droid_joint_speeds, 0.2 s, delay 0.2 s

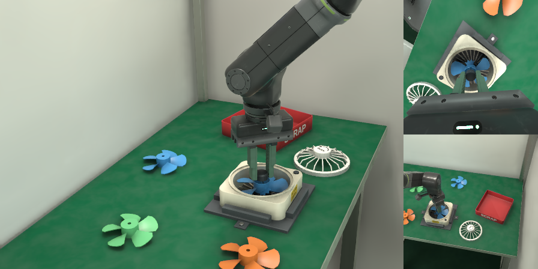R joints 2 41 93 0 46 -133, 529 -77 67, 0 0 -100, 75 67 0, 23. Torso joints 438. Camera 189 752 584, 45 -78 -43, -88 -47 -5

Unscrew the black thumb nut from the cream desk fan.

[0.00, -0.01, 0.00, 0.00, 0.00, -0.63, 0.70, 0.000]
